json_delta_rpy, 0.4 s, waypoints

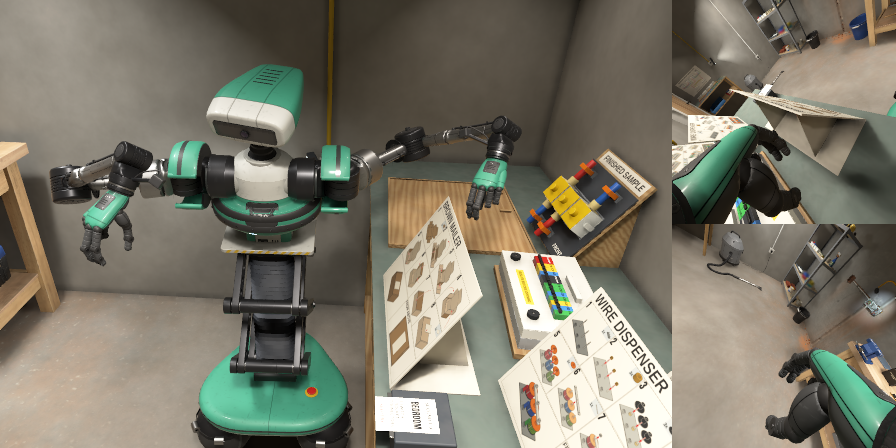R 406 -294 207, 0 1 -100, 83 -56 0, 55, tips 15 12 124, 24 82 125, 6 82 125, -10 41 66, -21 39 60. L 184 579 229, 1 0 -100, -87 49 -2, 46, tips 15 -16 124, 24 -77 125, 7 -78 125, -10 -40 66, -22 -39 60. Base. Camera 1343 206 826, -87 0 -49, -1 100 3

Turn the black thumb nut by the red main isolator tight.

{"done": true}
